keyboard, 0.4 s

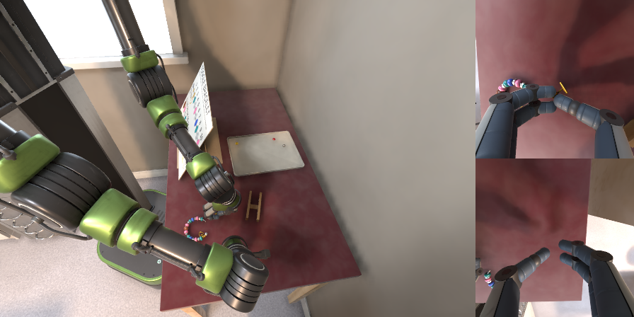R 4 673 160, -3 100 2, 17 3 -98, 14, tips 0 -16 146, 12 15 146, -12 15 147. L -56 719 339, -31 95 3, 93 29 24, 0, tips 0 8 129, 12 -7 131, -12 -4 129. Base. Camera 732, 2 77 64, 100 -2 0

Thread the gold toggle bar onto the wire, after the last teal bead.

L> f6
